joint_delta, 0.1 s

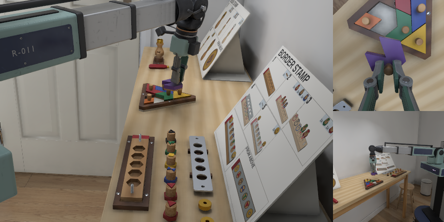R joints 1 93 132 132 8 -94 -96, 770 17 108, -1 14 -99, 100 9 0, 13. Torso joints 644. Base. Camera -107 -670 502, 70 58 -42, 65 -75 5

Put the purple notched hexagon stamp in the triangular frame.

R465494507507490475260487 B500500500
